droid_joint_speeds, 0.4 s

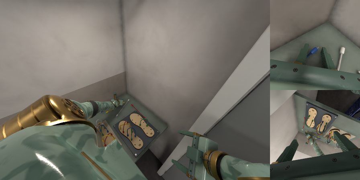R joints 75 32 -90 134 71 -68 7, 310 37 306, 18 63 -76, -83 -32 -46, 100. L joints 21 46 -42 37 -39 -15 -53, 453 661 12, 66 49 -57, 60 -80 0, 35. Torso joints 462. Base. Head 46 39. Camera 91 62 707, 54 56 -63, 72 -70 0

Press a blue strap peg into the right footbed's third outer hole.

[0.00, 0.00, 0.00, -0.01, 0.00, 0.00, 0.00, 0.09, 0.02, -0.06, 0.08, -0.11, -0.24, 0.07, 0.11, 0.68, 0.000, 0.000, 0.000, 0.000, 0.00, 0.00]
